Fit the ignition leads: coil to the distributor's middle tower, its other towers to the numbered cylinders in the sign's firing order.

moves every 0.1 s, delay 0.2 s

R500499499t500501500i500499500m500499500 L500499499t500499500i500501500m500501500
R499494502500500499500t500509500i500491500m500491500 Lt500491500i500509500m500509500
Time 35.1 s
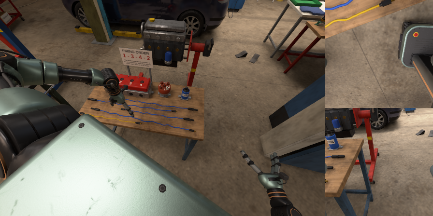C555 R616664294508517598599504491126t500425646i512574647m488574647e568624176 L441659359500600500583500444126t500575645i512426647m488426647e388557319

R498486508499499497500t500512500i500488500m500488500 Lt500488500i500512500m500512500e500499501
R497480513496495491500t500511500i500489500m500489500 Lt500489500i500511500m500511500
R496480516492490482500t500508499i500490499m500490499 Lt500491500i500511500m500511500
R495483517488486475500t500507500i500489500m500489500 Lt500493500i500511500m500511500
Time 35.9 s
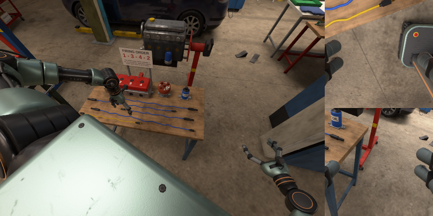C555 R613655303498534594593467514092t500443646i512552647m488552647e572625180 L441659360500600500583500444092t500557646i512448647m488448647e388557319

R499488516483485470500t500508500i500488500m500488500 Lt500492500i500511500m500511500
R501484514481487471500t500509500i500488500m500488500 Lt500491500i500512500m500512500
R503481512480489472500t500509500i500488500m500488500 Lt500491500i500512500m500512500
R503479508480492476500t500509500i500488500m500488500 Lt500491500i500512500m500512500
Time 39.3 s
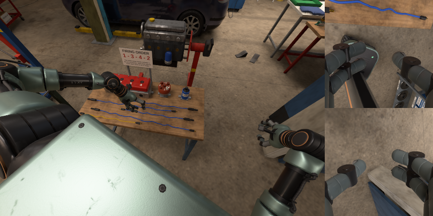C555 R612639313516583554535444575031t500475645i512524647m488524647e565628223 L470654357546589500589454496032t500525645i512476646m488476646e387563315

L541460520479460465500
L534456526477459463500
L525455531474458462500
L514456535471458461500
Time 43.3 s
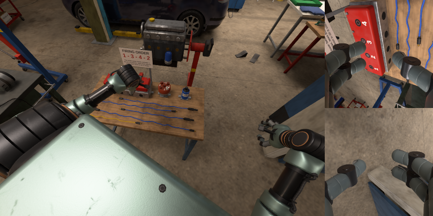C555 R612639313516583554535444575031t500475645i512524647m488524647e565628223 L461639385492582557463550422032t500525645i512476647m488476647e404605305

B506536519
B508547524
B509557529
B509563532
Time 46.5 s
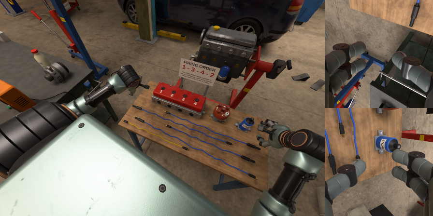C555 R612640313516583554535444575031t500475645i512524647m488524647e564629222 L461640385492582557463550422032t500525645i512476647m488476647e404607304

R500521499e501522501 L500521499e501523500
R500522499e500522501 L500522499e501524500
R500522499e500522501 L500522498e501524500
R500522498e500522500 L500521498e501523500
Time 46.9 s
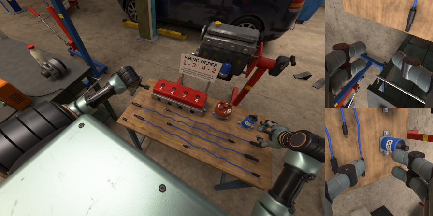C555 R612640313516583554535444575031t500475645i512524647m488524647e564629222 L461641385492582557463550422032t500525645i512476647m488476647e404608304

R500520498e501522501 L500520498e501523501
R500520498e501522501 L500520499e501523501
R500521499e501522501 L500521499e501523500
R500522499e500522501 L500521499e501523500
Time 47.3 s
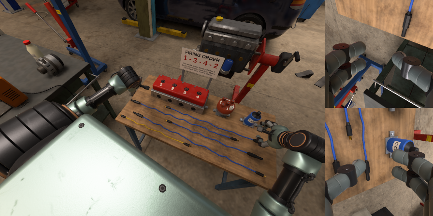C555 R612641313515583554535444575031t500475645i512524647m488524647e564628222 L461641385492582556463550422032t500525645i512476647m488476647e404607304

R500521499e500521501 L500520499e501522500
R500521499e500522501 L500520499e501523500
R500521499e501522501 L500520498e501523500
R500520499e501522501 L500520498e501523500
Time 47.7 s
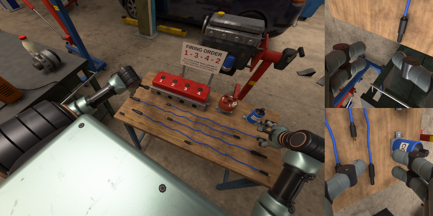C555 R612640313516583554535444575031t500475645i512524647m488524647e564628222 L461641385492582557463550422032t500525645i512476647m488476647e404606304

R500519498e501522501 L500519499e500521501
R500514498e502521503 L500514499e499518504
R500508499e502514503 L500508499e499512503
hold
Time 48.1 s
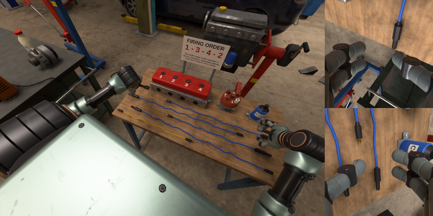C555 R612640313515583554535444575031t500475645i512524647m488524647e564628222 L461640385492582557463550422032t500525645i512476647m488476647e404606304

R500500499
hold
hold
hold
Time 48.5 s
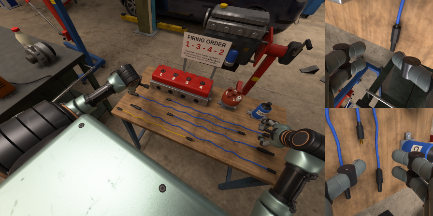C555 R612638313516583554535444575031t500475645i512524647m488524647e565628223 L461639385492582557463550422032t500525645i512476647m488476647e404605305

R498509501 L497508501
R495520504 L493519504
R491533508 L489532506
R490539510 L488538508
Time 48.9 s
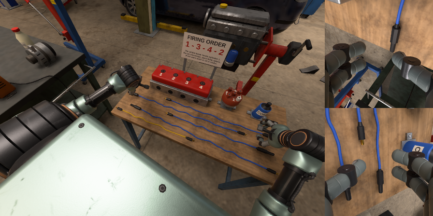C555 R612640313516583554535444575031t500475645i512524647m488524647e564628223 L461640386492582557463550422032t500525645i512476647m488476647e404606304

R491539509 L489537507
R494530506 L492528506
R497520504 L496519503
R499512502 L499511501
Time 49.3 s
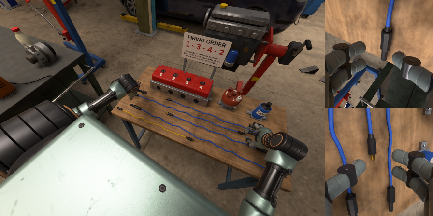C555 R608656317515583554535444575032t500475645i512524647m488524647e557629223 L456656389492582556463550422032t500525645i512476647m488476647e405609300

R500505500 L500504500
hold
hold
hold
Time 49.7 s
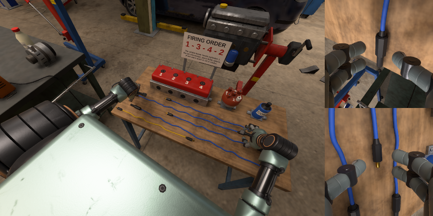C555 R608661319516583554535444575032t500475645i512524647m488524647e555629223 L456660390492582556463550422032t500525645i512476647m488476647e407612298

R501500501496500500500t500503499i500498499m500498499 L499500501497499501500t500497500i500502500m500502500
R501501503492500501500t500516495i500488497m500488497 L499501504494499503500t500489497i500509498m500509498
R501502506488501502500t500504499i500497499m500497499 L500503507489500505500t500495499i500504499m500504499
R502503508484501502500t500516494i500487496m500487496 L500504509486500506500t500501500i500500501m500500501
R502503508482501502500t500494503i500503502m500503502 L499505509485500507500t500505502i500496501m500496501
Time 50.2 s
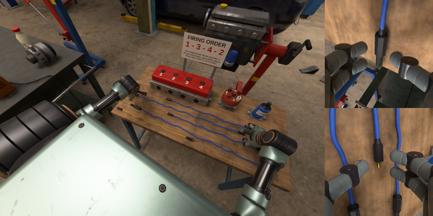C555 R608661320515586548536450579019t500483643i512519645m488519645e556628226 L455661392490585552463545419022t500520644i512480646m488480646e409613300

R502503508482501502500 L499505508485500507500i500497501m500497501
R502504507483502502500 L499506508486500507500
R502504508483502502500 L499508508486500506500
R502505508482501503500 L500510504491500504500
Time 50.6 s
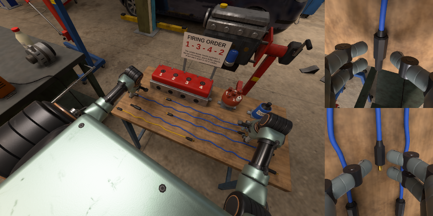C555 R609663322513596525538472588020t500481645i512518646m488518646e559623239 L454664395481593533459523412027t500523646i512478647m488478647e421615307

R502506507483501503500 L501511501496500502500
R501509504489501501500 L500510499
R500511500495501500500 L500506499
R500510498499500500500
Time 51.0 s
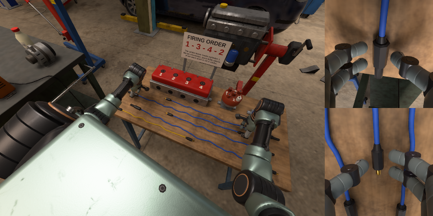C555 R609666325509600501541495591024t500479646i512520647m488520647e565613253 L454669396477595522458510410028t500523646i512478647m488478647e431616312

R501507498 L500500498
R500504499
Lt500501500
hold
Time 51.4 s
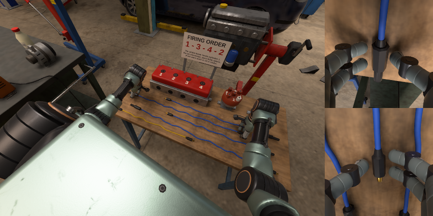C555 R609670326509600499541497591024t500479646i512520647m488520647e567611255 L454670397476595522458511410027t500522645i512478647m488478647e432616313

hold
Rt500505500i500495500m500495500 L500500499t500496500i500505500m500505500
hold
Rt500505500i500495500m500495500 Li500505500m500505500
Rt500505500i500494500m500494500 Lt500496500i500505500m500505500
Rt500505500m500495500 Lt500496500i500505500m500505500
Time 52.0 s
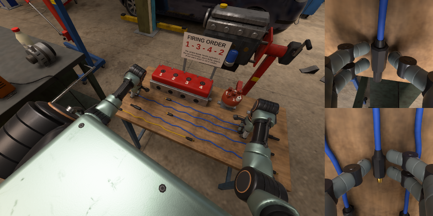C555 R609670326509600499541497591017t500482646i512516647m488516647e567611256 L454670397476595522458511410020t500519645i512482647m488482647e432616313

Rt500501500i500499500m500499500 Lt500501500i500501500m500505500
Rt500515493i500489495m500489495 Lt500493498i500506498m500506498
Rt500528484i500478489m500478489 Lt500478490i500517493m500516493
Rt500537475i500470483m500471483 Lt500466480i500527486m500525486
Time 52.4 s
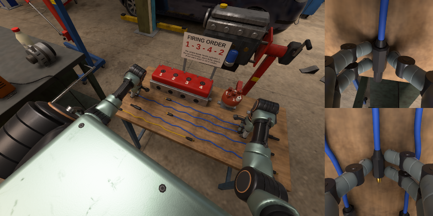C555 R609670326509600499541497591014t500484646i512515647m488514647e567611256 L454670397476595522458511410018t500519646i512484647m488485647e432616313

Ri500471484 Lt500464477i500529485m500528485
Rt500535477m500471484 Lt500464477i500530484m500528485
Ri500470484 Lt500465478
R500500499
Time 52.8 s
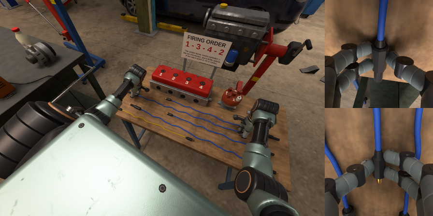C555 R609670326509600499541497591009t500487644i512513646m488513646e567611255 L454670397476595522458511410013t500516644i512485646m488486646e432616313

Lt500467481i500528486m500526487
L500500499t500470484i500526488m500524489
Lt500475487i500522490m500520491
R500495499 L500495499t500473486i500523489m500522490
R500487499 L500487499t500470483i500526487m500524488
R501477503503501501500 L504476500500499498500
R502470509509504502500 L511467501501499493500t500474487i500522490m500520491
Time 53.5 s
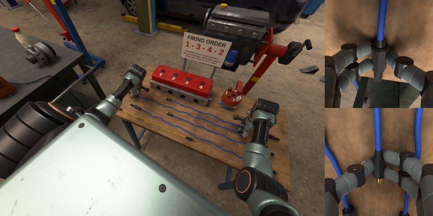C555 R609670326509600499541497591009t500487644i512513646m488513646e567611255 L454670397476595522458511410013t500516644i512485646m488486646e432616313

R505470515515507503500 L519462502501498486500
R507477520520509504500 L526465503500497481500
R508484522522510505500 L529469504499496478500
R508487522524511507500 L531471504499496476500
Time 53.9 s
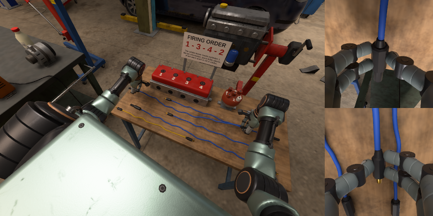C555 R610660330507599510546488588009t500487644i512513646m488513646e567611254 L458658397485596523461516409014t500516644i512485646m488486646e428613315

R507488521524511508500 L530472503499496476500
R507487520523511508500 L530473502498495476500
R506485519523511509500 L530472502497494475500
R505484519523511510500 L530473503496494475500t500473486i500523489m500522490
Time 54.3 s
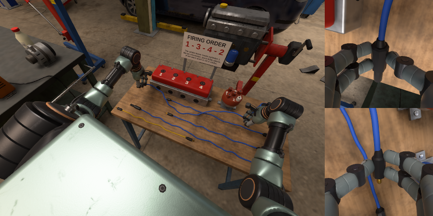C555 R613654340503592540560467573009t500487644i512513646m488513646e570614249 L471647399515597521473525407014t500516644i512485646m488486646e423607319

R504483518523511512500 L530473503496494476500
R502481518522510513500 L530473503496495476500m500521490
R501480518522510514500 L530473504495494476500t500474487i500522490m500520491
R499479517522510515500 L529473505495494476500
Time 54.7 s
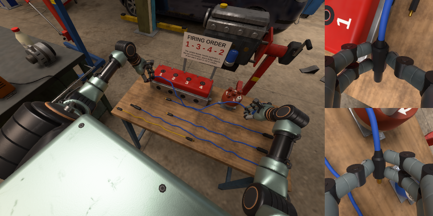C555 R615647349500575566575457550009t500487644i512513646m488513646e573617244 L484636401544588519489526404014t500516644i512485646m488486646e420603322

R498478517521509516500 L529474506495494476500
R497477517521508517500 L529475507495494476500
R497478517521508517500 L529478509494494476500
R496478518521508518500 L530481511494493476500
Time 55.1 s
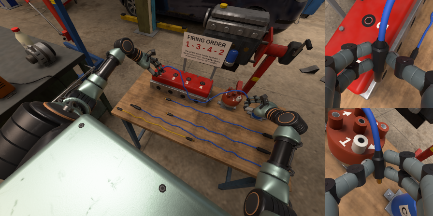C555 R615640356497555584587461529009t500487644i512513646m488513646e573619241 L495626403567572518504521402014t500516644i512485646m488486646e420602324

R496482520519507519500 L530487513495493478500
R496485521517507518500 L529496514495494480500
R496494521514506515500 L526505513496495484500
R496503520510504512500t500534478i500470483 L522512509498496490500
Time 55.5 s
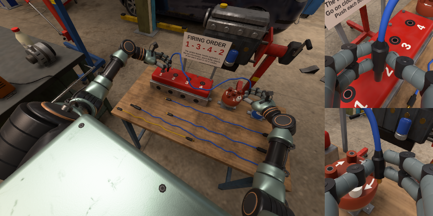C555 R613630366497524597598482507009t500487644i512513646m488513646e572619242 L509617408587545521519507402014t500516644i512485646m488486646e427605324

R498508516506503507500 L515513504499498495500
R499508509503502504500 L509510501500499498500
R499504502 L503505499
R499500499
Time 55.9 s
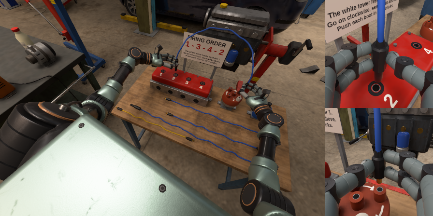C555 R612630374501510600600498499009t500487644i512513646m488513646e571615247 L518621413592531523525499403014t500516644i512485646m488486646e436608324

hold
hold
hold
hold
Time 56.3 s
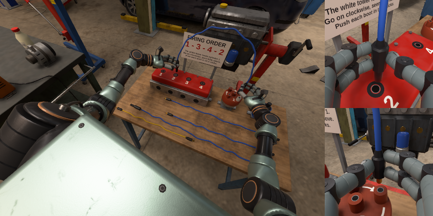C555 R612631375502509600600500498009t500487644i512513646m488513646e571615249 L519623413592531524525499403014t500516644i512485646m488486646e438609324

hold
R499498498
hold
hold
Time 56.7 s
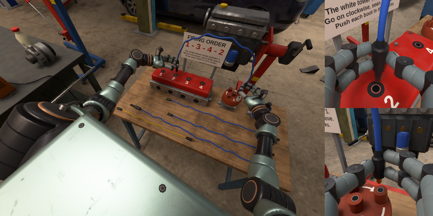C555 R612631375502509600600500499009t500487644i512513646m488513646e571614248 L519623413592531524525499403014t500516644i512485646m488486646e438609324

hold
hold
hold
hold
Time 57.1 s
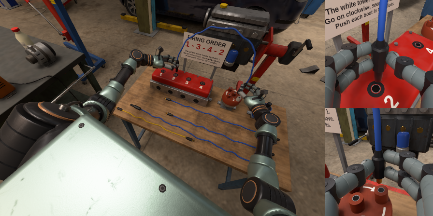C555 R612631375502509600600500499009t500487644i512513646m488513646e571615248 L519623413592531524525499403014t500516644i512485646m488486646e438609324

hold
hold
hold
hold
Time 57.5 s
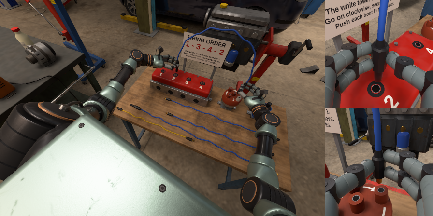C555 R612631375501509600600500499009t500487644i512513646m488513646e571615248 L519623413592531524525499403014t500516644i512485646m488486646e438609324

hold
R500500499501500499500 L500502499501500501500
R501502499501499498500t500533479i500469483 L499506499501501502500
R501504499501499498500 L499508499501501502500
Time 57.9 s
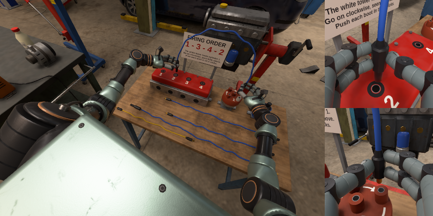C555 R612631375501509600600500499009t500487644i512513646m488513646e571615248 L519623413592531524525499403014t500516644i512485646m488486646e438609324

R501504498 L499508499
R500505498501500499500 L499509498
R500505498 L500509498
R500505498 L500508498
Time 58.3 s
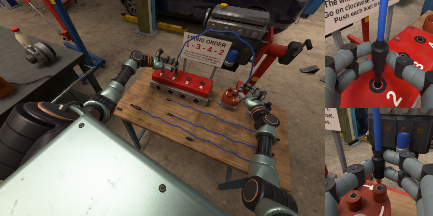C555 R612633375501508600600497499009t500487644i512513646m488513646e572614249 L519626413592533523525501403014t500516644i512485646m488486646e438609324

R500505498 L500506498
R500506498 L500505498500500501500
R500505498 L501504499
R500504498 L501502499
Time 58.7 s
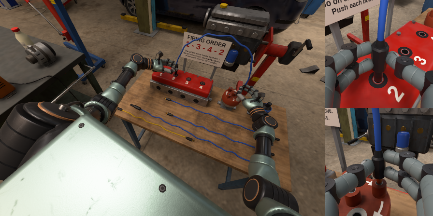C555 R612636375501507600600497499009t500487644i512513646m488513646e573613249 L519630413592533523524501403014t500516644i512485646m488486646e439609324

L500501499
hold
hold
hold
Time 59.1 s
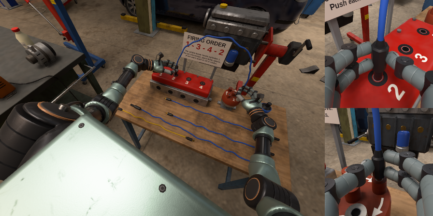C555 R612637376501507600600497499009t500487644i512513646m488513646e573613250 L519632413591533523524501403014t500516644i512485646m488486646e440610324

R500505499 L500506499
R500509499 L500513499
R500512499 L501517499
R500515499 L501521499t500471485i500525488m500523489
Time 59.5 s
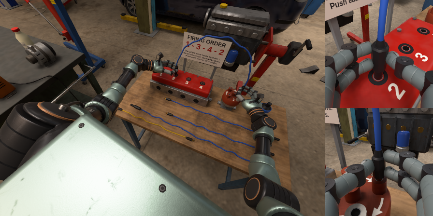C555 R612637376501507600600496499009t500487644i512513646m488513646e574612251 L519633414591534523524501403014t500516644i512485646m488486646e440610324

R500517500 L502521500t500468482i500528486m500526487
R500516501 L501523499t500465479i500530484m500529485
R500517501 L501525499t500465478
R500519501t500535477i500471484 L501527500498500502500
